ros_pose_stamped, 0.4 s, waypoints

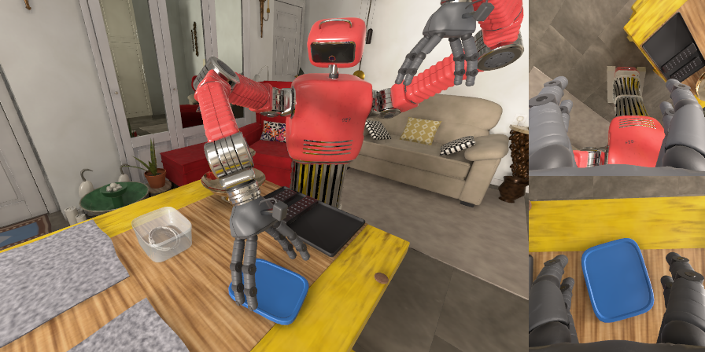R 756 -265 55, 35 35 -87, 71 -71 0, 126, tips 19 -74 147, 18 74 147, -18 74 147, -18 -74 147. L 478 125 383, 1 0 -100, 0 -100 0, 126, tips 18 74 147, 18 -74 147, -18 -74 147, -18 74 147. Camera 1082 -298 410, -90 3 -43, 3 100 1
right_pose: {position: {x: 0.7560, y: -0.2653, z: 0.0545}, orientation: {x: -0.893, y: -0.370, z: -0.236, w: 0.099}}
right_gripper: {position: 0.1261}
right_thumb: {thumb_x: 0.0187, thumb_y: -0.0739, thumb_z: 0.1468}
right_index: {index_x: 0.0184, index_y: 0.0743, index_z: 0.1469}
right_middle: {middle_x: -0.0184, middle_y: 0.0739, middle_z: 0.1468}
right_ring: {ring_x: -0.0184, ring_y: -0.0737, ring_z: 0.1471}
left_pose: {position: {x: 0.4784, y: 0.1250, z: 0.3832}, orientation: {x: 1.000, y: 0.000, z: 0.003, w: 0.000}}
left_gripper: {position: 0.1261}
left_thumb: {thumb_x: 0.0184, thumb_y: 0.0740, thumb_z: 0.1466}
left_index: {index_x: 0.0184, index_y: -0.0741, index_z: 0.1465}
left_middle: {middle_x: -0.0184, middle_y: -0.0741, middle_z: 0.1465}
left_ring: {ring_x: -0.0184, ring_y: 0.0741, ring_z: 0.1465}

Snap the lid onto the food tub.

right_pose: {position: {x: 0.7571, y: -0.2652, z: 0.0334}, orientation: {x: -0.894, y: -0.366, z: -0.240, w: 0.097}}
right_thumb: {thumb_x: 0.0187, thumb_y: -0.0734, thumb_z: 0.1470}
right_index: {index_x: 0.0184, index_y: 0.0739, index_z: 0.1470}
right_middle: {middle_x: -0.0184, middle_y: 0.0740, middle_z: 0.1472}
right_ring: {ring_x: -0.0184, ring_y: -0.0742, ring_z: 0.1466}
left_pose: {position: {x: 0.4786, y: 0.1251, z: 0.3830}, orientation: {x: 1.000, y: 0.000, z: 0.003, w: 0.001}}
